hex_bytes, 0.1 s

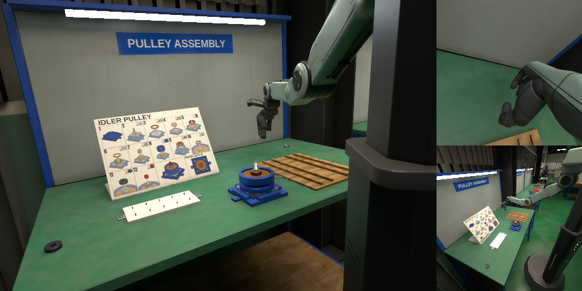R 186 265 1201, -10 99 4, 3 -3 100, 26, tips 22 25 129, 22 87 130, 8 53 89, -13 48 80. Base. Camera 352, -2 23 97, 100 7 0

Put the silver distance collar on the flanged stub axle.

800800800800800800C5880080080080080080080080080080080080090D7FD7B8
